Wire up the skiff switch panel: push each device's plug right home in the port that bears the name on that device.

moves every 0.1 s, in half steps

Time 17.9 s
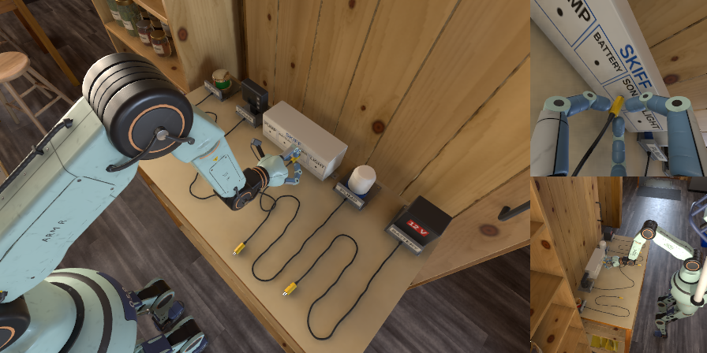C558 R524669371568536564573456448025t500479632i517510632m482510632e461563315

R491506494498498492500i497498501
R494506494499498494500t500505500i497498501m504498500
Rt500504500i496498500m504498500
Rt500504500i496498500m504498500
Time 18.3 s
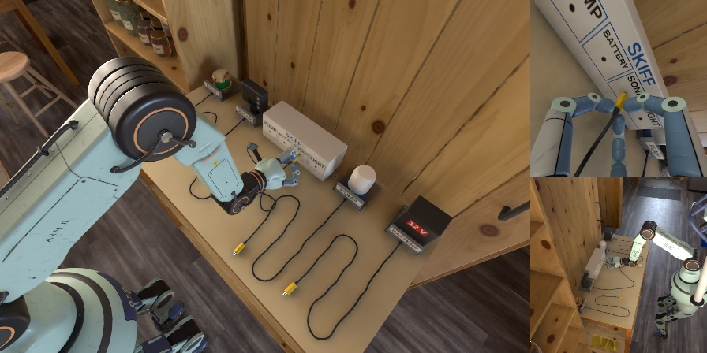C558 R522670370568534565572452450015t500485632i513507633m486508632e462564315

Rt500504500i495498500m504498500
Rt500499500i496498500m504497500
Ri500500499m504497500
Rt500503498i496497497m504498497
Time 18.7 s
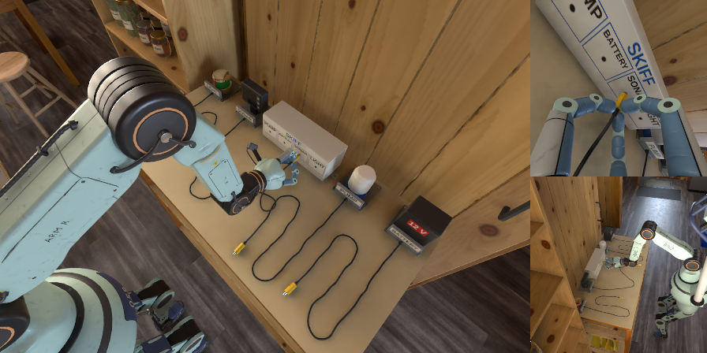C558 R522670370568534565572452450009t500486633i510506633m489505633e462564315

Rt500505498i494497496m505498496
Rt500506497i493496496m505498495
R501500502i493495495m506497495
R504498502t500506496i492495494m507496494
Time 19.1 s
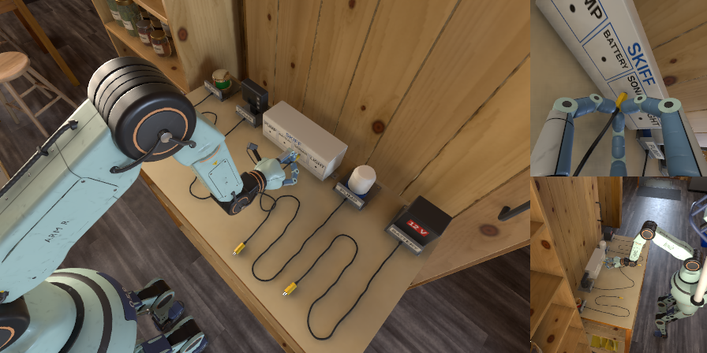C558 R522670370568534565572452450009t500487633i510506633m489506633e462564315

R507496503t500507496m508496494
R511494507i491494494
R515496512t500508495i491494493m509495493
R517498516i490493492m510494492
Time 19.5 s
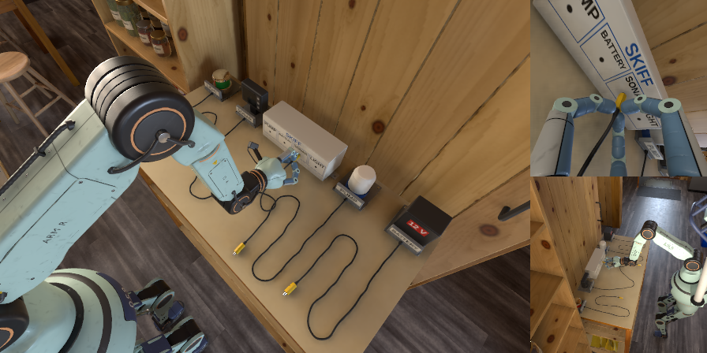C558 R523669370568535565572453450009t500487632i510507632m489506632e462564315

R517498516m511494492
R515500512t500509495i489492491
R513500510t500507496i491494494m509495494
Rt500503499i497498498m503498498
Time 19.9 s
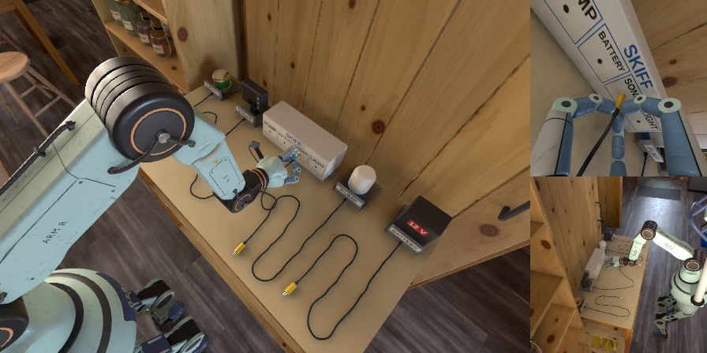C558 R524669371568535565572453450009t500487631i510506632m489506632e462564315

Rt500499500i501501500m499501500
R509500506t500497500i503502500m497502500
R504502502t500495501i505503501m496503501
R499502498t500492502i508504501m493505502
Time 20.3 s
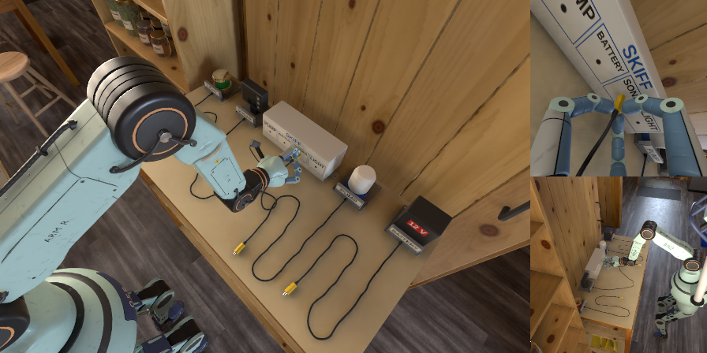C558 R524669371568534565572453450014t500484631i512508632m486507631e462564315

R495504496t500492502
Rt500497501m497503501
R497500499m499501500
hold
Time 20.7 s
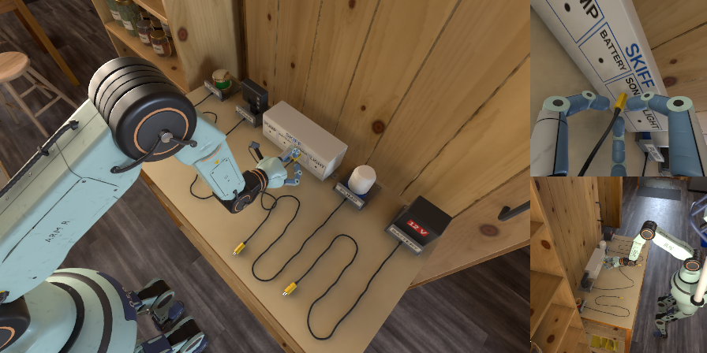C558 R523669371568534565572453450027t500478633i518511633m482511633e462564315

hold
hold
R496498498
R493492493
R488484488
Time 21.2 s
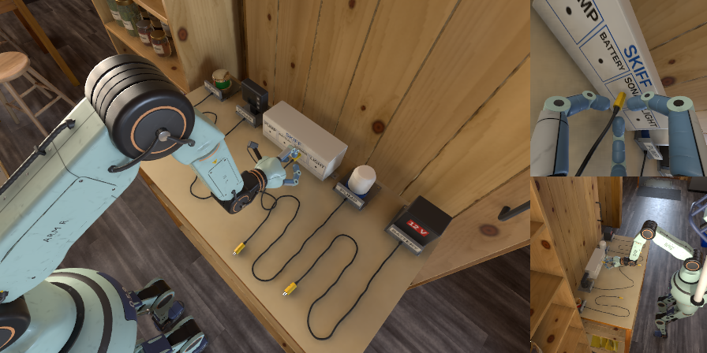C558 R522668370568534565572452450027t500478633i518511633m482511633e461563315

R483476484
R478468476493498500500
R472464466485496498500
R471466461471492492500
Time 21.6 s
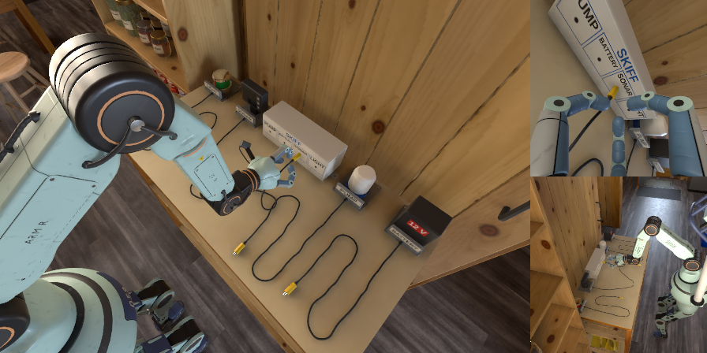C558 R517661364567538563572447455027t500478633i518511633m482511633e458555311

R473474460458486488500
R476482461448480488500
R477484463442474486500
R480488463441470487500
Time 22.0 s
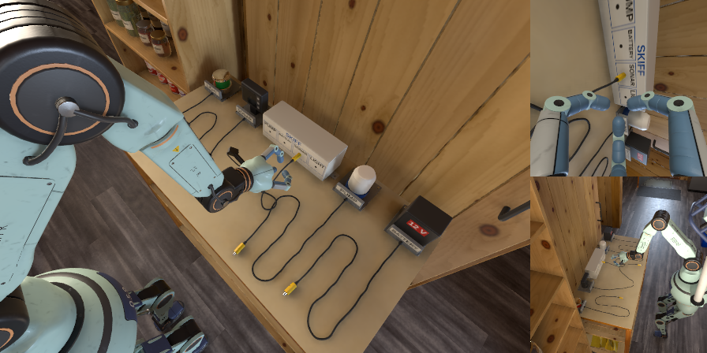C558 R512658356563553557571431486027t500478633i518511633m482511633e450542304

R481490465443468488500
R482492467444466490500
R483496468445464491500
R484496470447462490500
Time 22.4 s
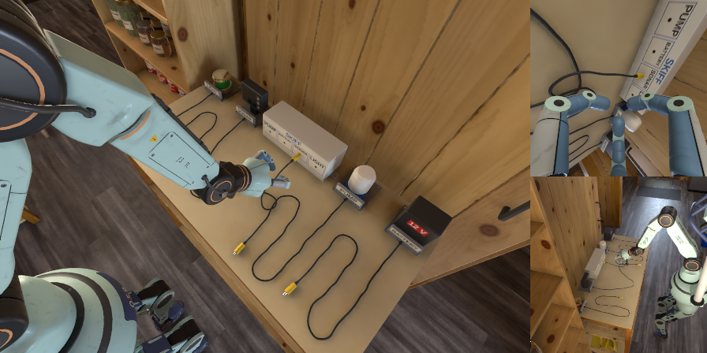C558 R507657347553571545560430539027t500478633i518511633m482511633e444534298

R486496469448460492500
R486498469450458495500
R486500469450456498500
R488500472452454502500
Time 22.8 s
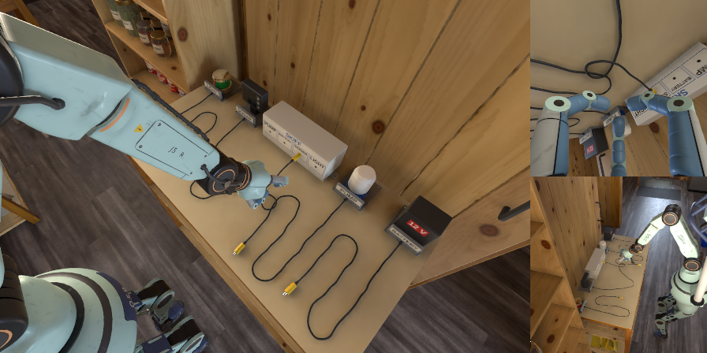C558 R503657340543584532538451578027t500478633i518511633m482511633e440530295

R488500472453452503500
R488500470455450504500
R487502471458450507500
R488504472460446511500
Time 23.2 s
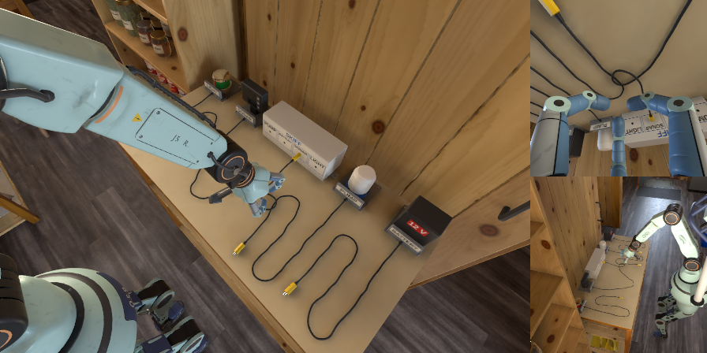C558 R500657334530594517505481598027t500478633i518511633m482511633e438528294

R488506472460446515500
R488506472461446517500
R489506474465446519500
R489508474467446523500
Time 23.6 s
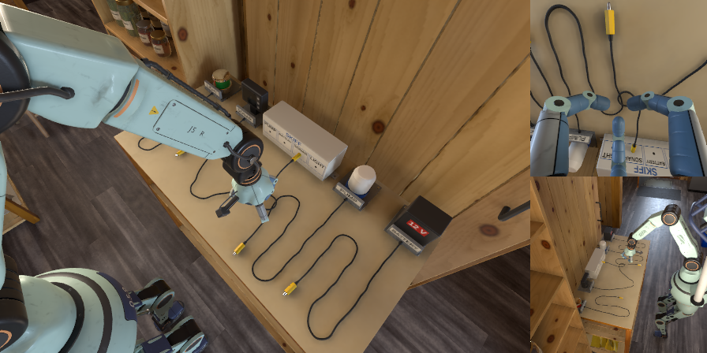C558 R497658328516599502470503595027t500478633i518511633m482511633e441530295

R489510474469446526500
R489512474471444529500
R489512474473446533500
R489514474477448535500
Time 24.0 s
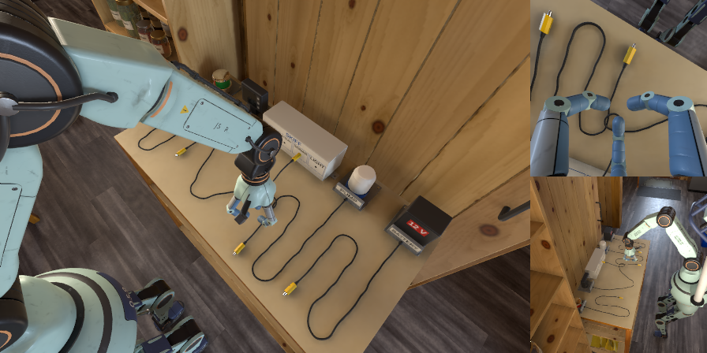C558 R494661321494598481429509570027t500478633i518511633m482511633e446536298

R489516474479448539500
R490520473481450542500
R491522475482454544500
R491524477487458543500
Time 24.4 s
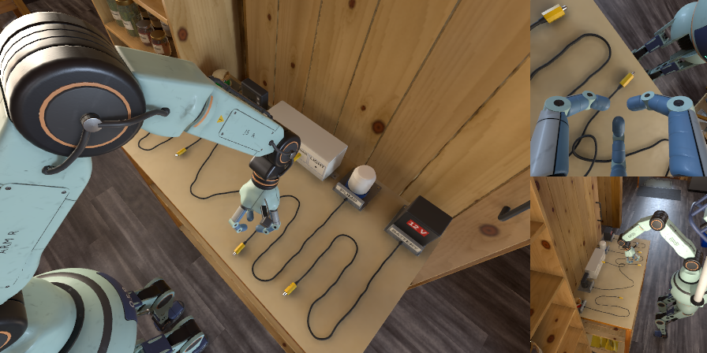C558 R491665315474589463409490540027t500478633i518511633m482511633e455545303

R490524480491466539500
R492524484493476530500
R494526487494484525500
R496520493497490514500
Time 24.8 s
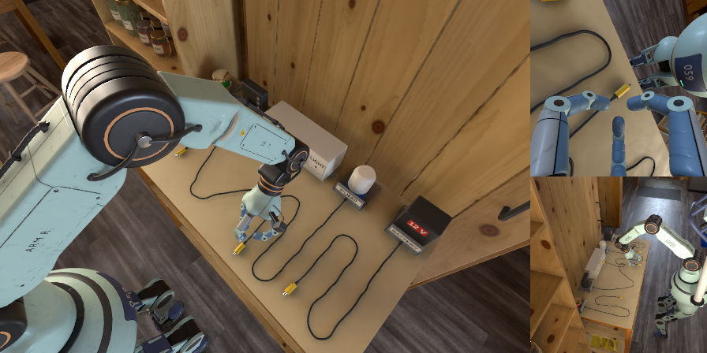C558 R489670311462581454408471525027t500478633i518511633m482511633e462555307

R498514497499496506500
hold
hold
R500500500500500500500
hold
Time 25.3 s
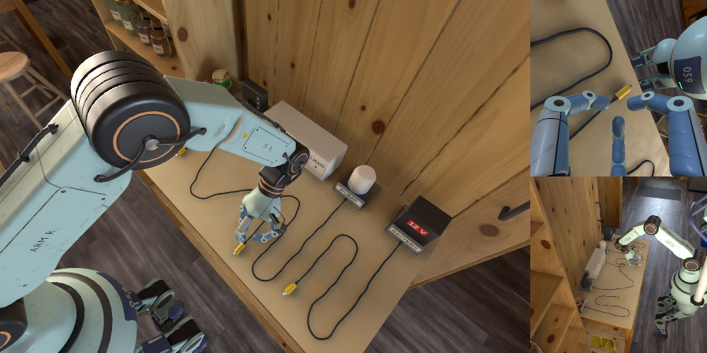C558 R489671311462580454408470524027t500478633i518511633m482511633e463557308

R498502497
R489504486500502500500
R478508476500504500500
R478512476500506500500
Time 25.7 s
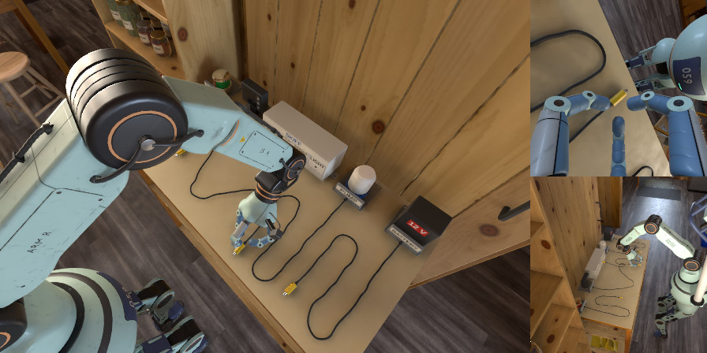C558 R486672308461580454408470526027t500478633i518511633m482511633e462556307

R483518480500506500500
R487522487498504501500
R492522491498504501500t500506500i496497500m504498500
R497516495500502500500
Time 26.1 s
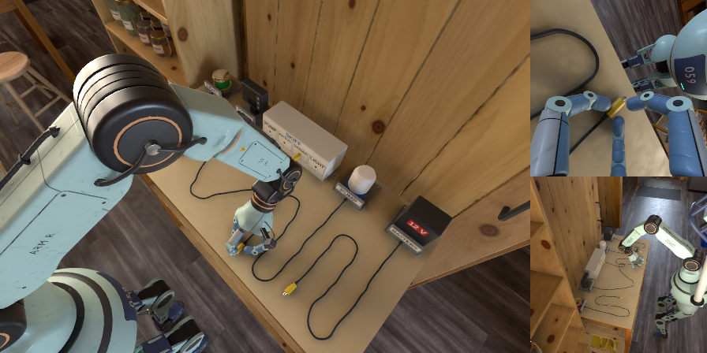C558 R483677305459579455409470529023t500481633i517510633m483510633e464557306

R499512498i496497500m504497500
R500508500t500504500i495498500m504497500
R501508502t500504500i495498500m504497500
R500510500t500501500i495498500m502498500
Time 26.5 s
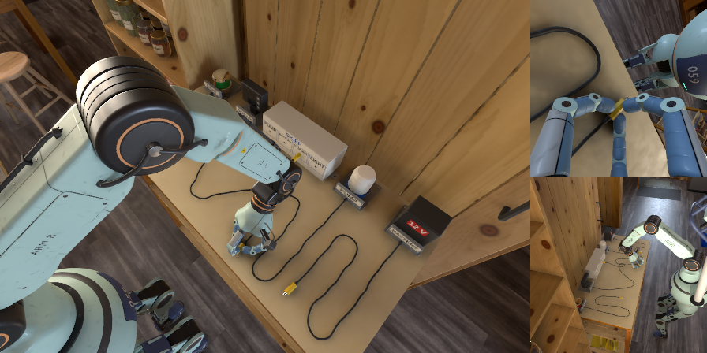C558 R483678305459580455409470529013t500486633i513508633m487509633e464558306

Ri499499499
Rt500502497i495496496m504496496
R500510500t500503498
Ri495497497
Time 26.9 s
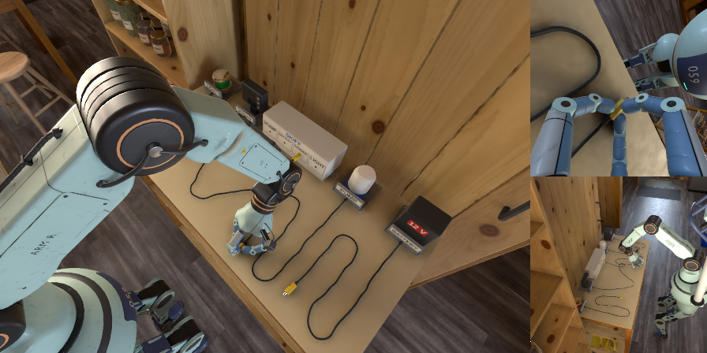C558 R483678305459580456409470529012t500486632i512506631m488509632e464558306

Rm504495497
R498502501
R497494499t500504498i495498499m505494496
R499486498t500505497m506494495
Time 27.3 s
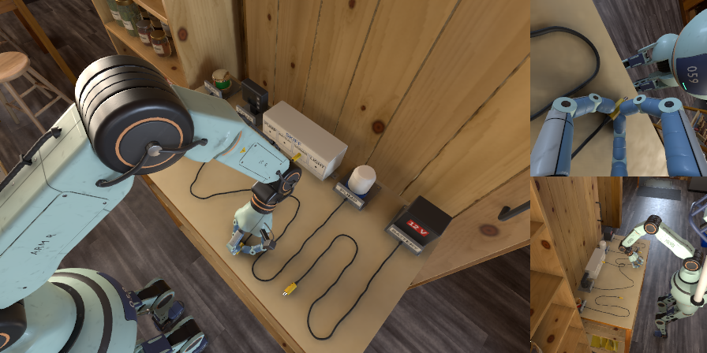C558 R483677305459580455409470529010t500486633i509505630m488509632e464558306

R500480500t500506496m507493494
R501476502
R500474500
R500482500
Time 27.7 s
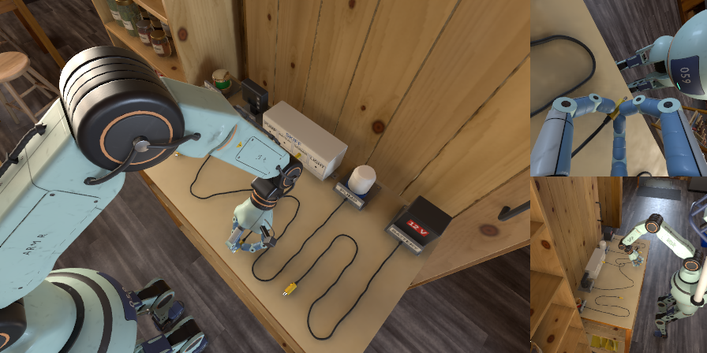C558 R483672305459580455409470529010t500486633i508505630m488509632e462554305

Rm507492494
hold
hold
R500484504502506492500i499499500m507492493
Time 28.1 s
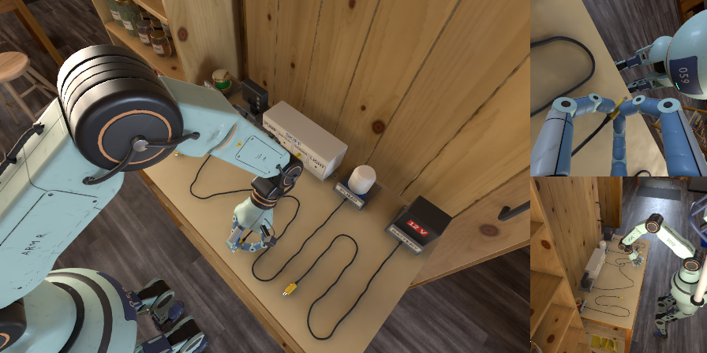C558 R483672305460580456409470529010t500486633i508505630m488508633e462554305

R500468512504514483500
R498466520505526474500
R499472529505536466500
R499474536507544463500t500506495i500499501m507491493
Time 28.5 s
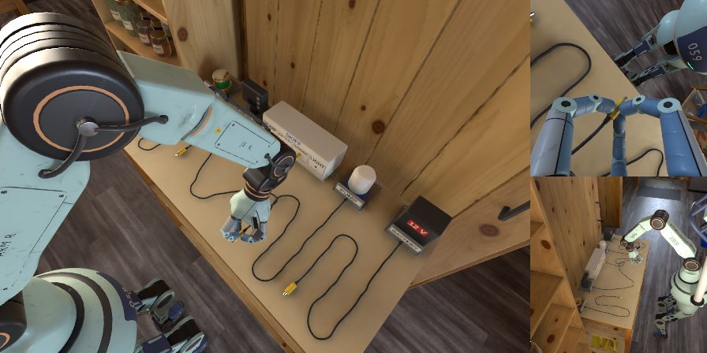C558 R483665311469589466413488548010t500486633i508505630m488508633e455545302

R497478542509552461500
R498482543510556463500
R501486544512558467500
R501488544514558470500
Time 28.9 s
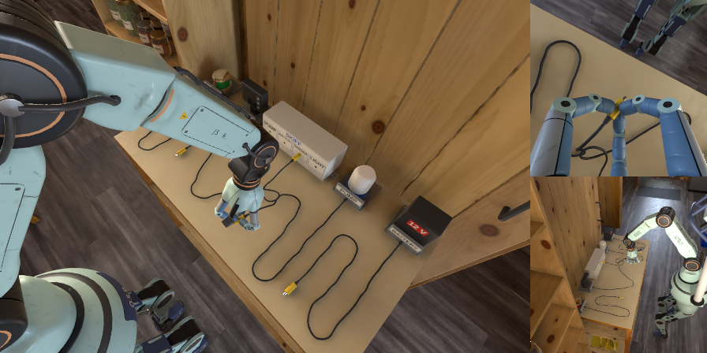C558 R484662320484597483440504580010t500486632i509505631m488508633e447536299

R499490545517560471500
R499492545518560475500t500508494m508490491
R501494544520560479500t500509494i498499500m509489491
R502496546522562482500t500510493i497498499m510489489
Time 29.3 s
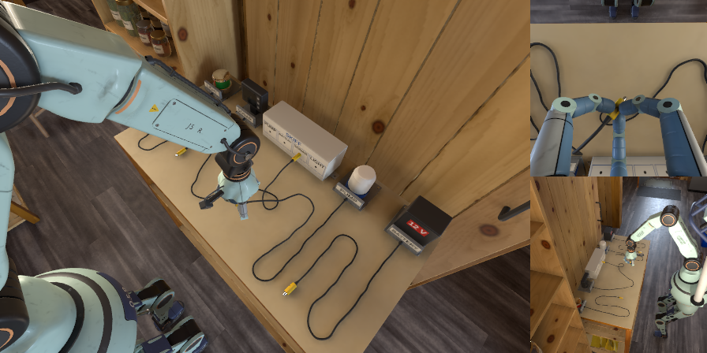C558 R484660331499600500482500598010t500486632i508505631m488508632e441531297

R501496547523562484500
R502496548524564485500
R502498548526562489500
R502500548528562492500
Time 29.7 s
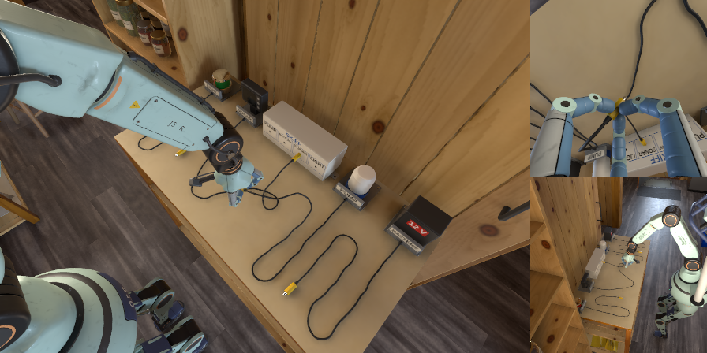C558 R485660342512598515527482595010t500486632i508505631m488508632e437529297

R503500550529562494500i498499500m510488489
R503502550530562496500
R504504552533560496500
R504504552534558498500
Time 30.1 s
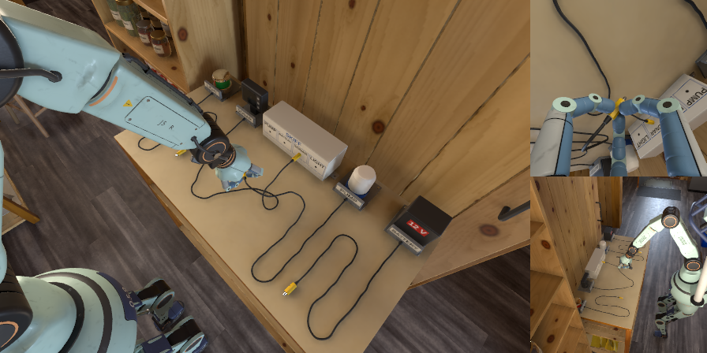C558 R487660353525593528565462566010t500486632i508505631m488508632e436530300

R505504553536558501500
R506504555535556504500
R506506560538554505500i499499501
R507508561539554506500
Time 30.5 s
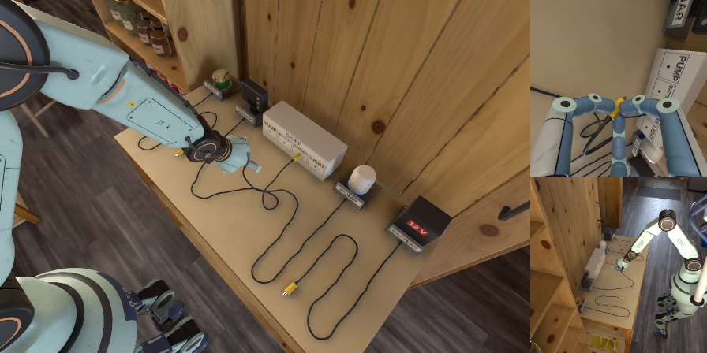C558 R489662365537584538585453522010t500486632i508505631m488508632e436533306

R508508563542552507500
R511512564543550509500
R514516564545548508500
R519518566542542507500
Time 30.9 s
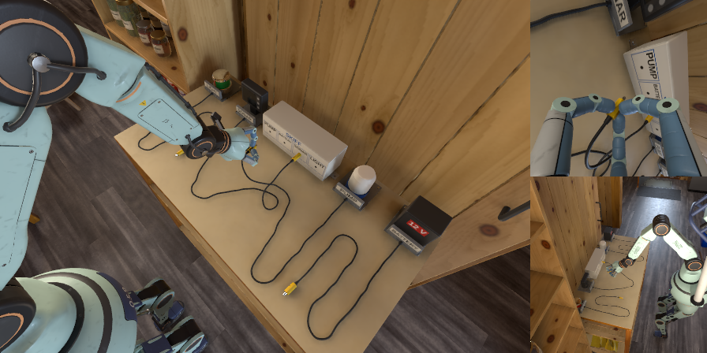C558 R492664379549574547587459474010t500486632i509505632m488508632e438540314

R523520564536532506500
R525520555526522505500
R524520544517512501500
R517514527
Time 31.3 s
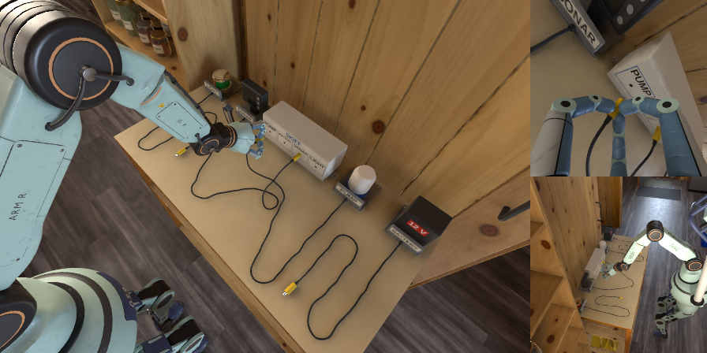C558 R497668390554566551583467455010t500486632i509505632m488508632e441549322

R510508513
R505502504500500500500t500508493i500500501m509490490
R500502500t500507495i501501501m507491493
hold
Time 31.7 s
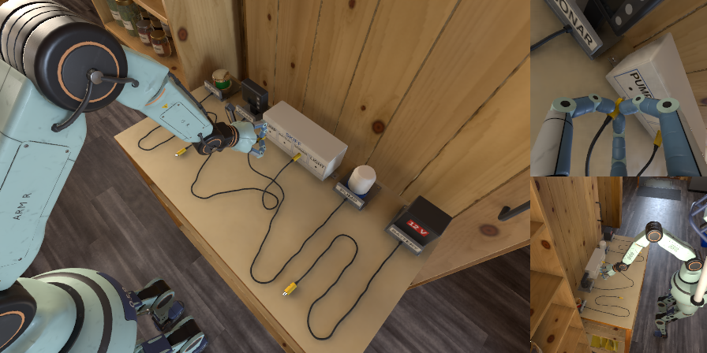C558 R498669391554566552583467455010t500486632i509505632m488508632e442551323

Rt500508494m508491492
hold
R501500502
R508498509498498501500
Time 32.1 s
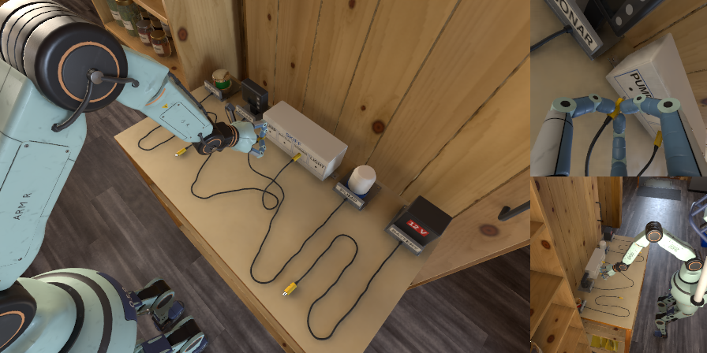C558 R498669391554566552583467455011t500486632i510505632m488508632e442551323

R514496515
R513496513498498501500
R508500509
R506500506
